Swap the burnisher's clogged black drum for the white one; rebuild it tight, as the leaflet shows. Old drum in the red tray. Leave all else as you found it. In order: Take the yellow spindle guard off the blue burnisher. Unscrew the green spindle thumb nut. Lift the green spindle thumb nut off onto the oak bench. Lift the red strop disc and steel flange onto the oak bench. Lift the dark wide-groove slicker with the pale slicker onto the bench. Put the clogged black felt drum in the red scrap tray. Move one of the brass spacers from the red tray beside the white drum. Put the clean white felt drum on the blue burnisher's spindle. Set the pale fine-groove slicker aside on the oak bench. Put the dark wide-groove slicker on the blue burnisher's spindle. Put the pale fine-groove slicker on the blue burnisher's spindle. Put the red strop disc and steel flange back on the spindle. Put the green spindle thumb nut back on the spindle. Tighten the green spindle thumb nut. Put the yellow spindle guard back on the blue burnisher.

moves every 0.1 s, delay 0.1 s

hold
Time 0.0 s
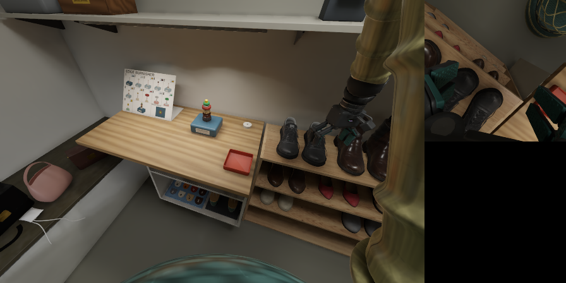C541 R611600364500600500400500497112e542464303 E497541

R500499500
hold
Re497504496
Re495508494
R499499500e494510493
Re494510493
Re494512492
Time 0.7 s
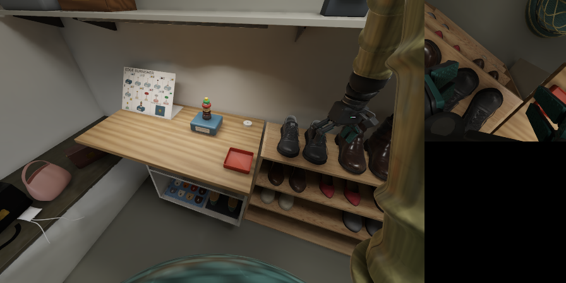C541 R611596364500600500400500497112e541463301 E497541

Re494514491
Re494515490
Re493516490
Re493517490
Re494517490
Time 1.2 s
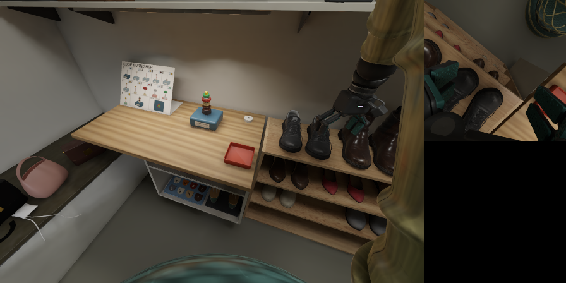C541 R611586364500600500400500497112e537461296 E497541

Re494517490
Re494518491
Re494518491
Re495517492
Re496516492
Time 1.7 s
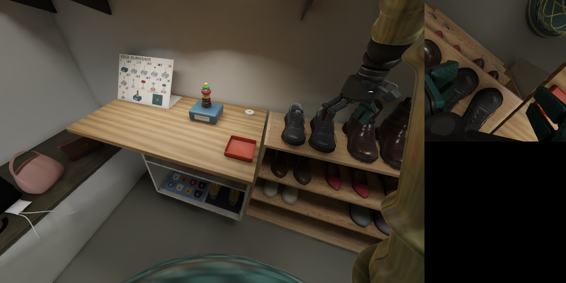C541 R611575364500600500400500497112e534459291 E497541

Re497514493
R499501499e497512495
Re498510496
hold
R500500500e499505499
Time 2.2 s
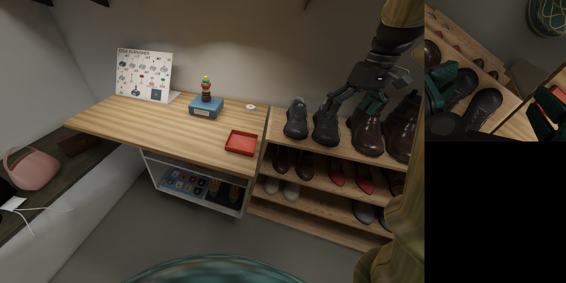C541 R611566364500600500400500497112e532458288 E497541

Re499504499
hold
hold
hold
hold
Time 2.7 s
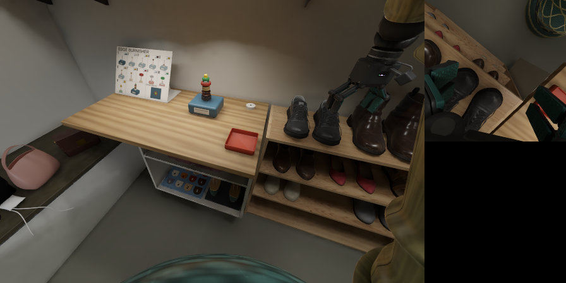C541 R611565364500600500400500497112e532458287 E497541

B500500505
B500500518
R499500501 B500500535
R498500502 B500500550
R497500501 B500500560
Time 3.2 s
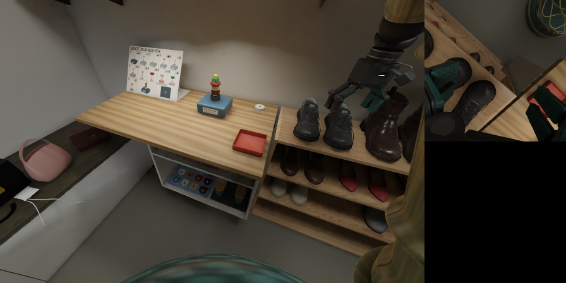C541 R611565364499600500400499497112e533458287 E497541

R498500500 B500500565
B500500566
B500500561
B500500552
B500500538
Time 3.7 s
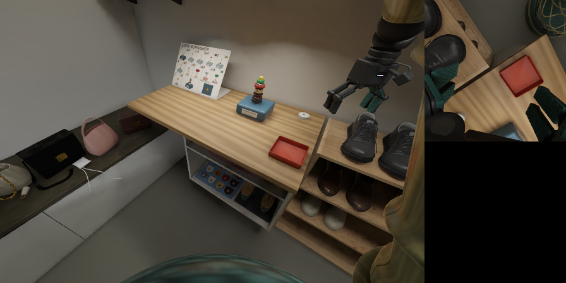C541 R611565365500600500400500497112e533458287 E497541

R501500499 B500500521
R502500499
R502500498
hold
hold
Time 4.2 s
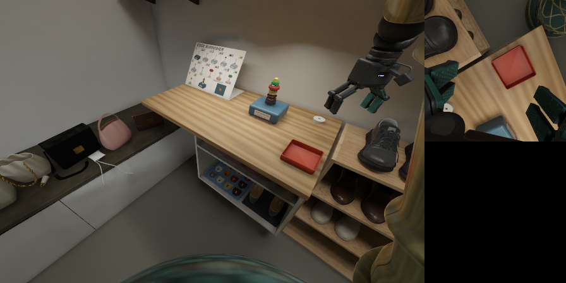C541 R611565364500600500400500497112e532458287 E497541

hold
E491498
E468493
E439486
E418482
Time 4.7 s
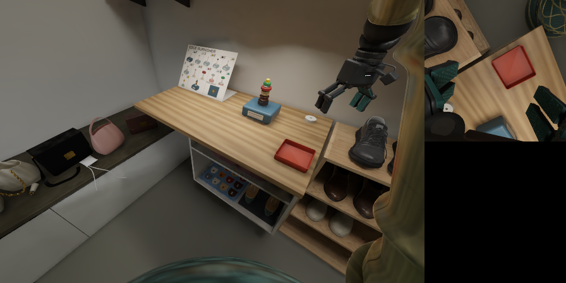C540 R601565371500600500401500489112e528458289 E493541

E417482
E438486
hold
hold
hold
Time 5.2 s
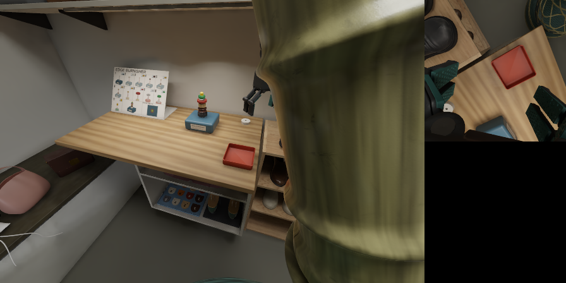C536 R548567396500600500410500457112e506460294 E474536

hold
hold
hold
R489499509500509500500
R478498520500518500500
R469498528500527499500e475516518
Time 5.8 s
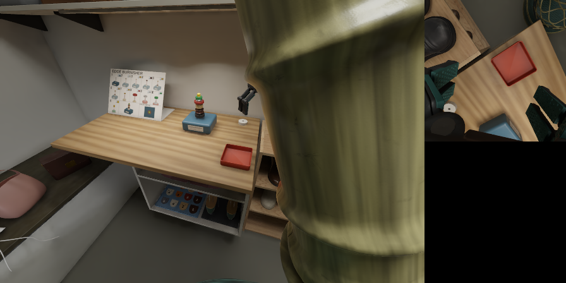C536 R543567399499600500406499465112e504461295 E473536

R465498532500535500500e488512518
R465498532500539500500e494510518
R468499530500538500500e494510517
R468499529501538500500e493510517
R468499528501539501500e495510517
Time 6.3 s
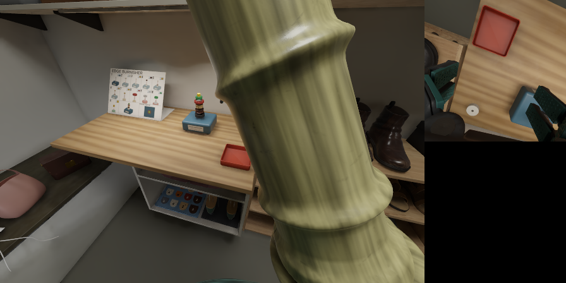C536 R526566416501600499404501530112e496468305 E473536

R469499527501540501500e497510518
R470500528501540500500e492514518
R469500528501540500500e491515520
R469500528501540501500e487519520
R470500528501539501500e480524520
